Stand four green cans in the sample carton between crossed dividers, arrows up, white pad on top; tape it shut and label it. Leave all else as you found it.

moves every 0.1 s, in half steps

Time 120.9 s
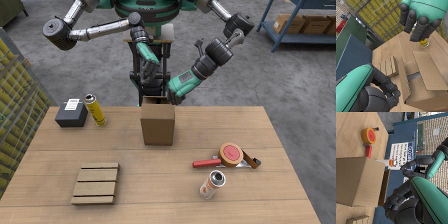C552 R481614378465574443585500448000t515541624i524549625m506549625r490541560l478540555e393592420 L514617354500600500597500524000t515458623i524450625m506450625r490457556l478459551e578583428

Li500501500m500501500r500502504l501501503
Ll501501503
Lr500501502
Rt500502500i500502501
Rt499490503i503515504m501508502r500499502l501499501 Li499502499
Rt499473504i502532504m501523505r499498527l503494511 Lt500497500m500502499
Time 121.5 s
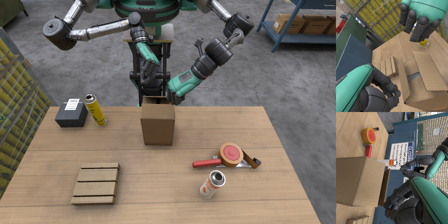C552 R481614378465574443585500448000t515540625i524554627m506551625r490541561l478540555e393592420 L513617354500600500597500524000t515459623i524450625m506450625r490459560l479460555e578583427

Rt499461502i500545500m500542503r497522555l501504539
Rt501464498i497539496m498548498r496556557l496536552
Rt502474496i496521496r498566534l492567535
Rt501482496i496512496m498517496r500547508l493561509
Rm499505498r501518499l496530495
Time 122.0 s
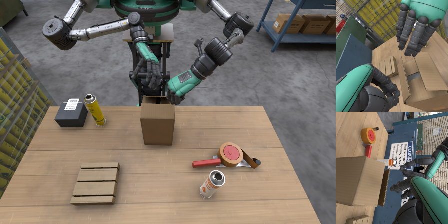C552 R481614378465574443585500448093t515493625i522598627m505605626r487601623l473594607e393592420 L513617354500600500597500524000t515458624i524450625m506450625r490459560l479460555e578583427

Rr500506498l499510495
Rl499504498
Rt500509501i500498499m500494500r500496499l500499501 L501484502
Rt500511501i500492499m500488500r500490500l500493504 L501458502
Rt500513501i500491500m500487501r500487500 L500446500
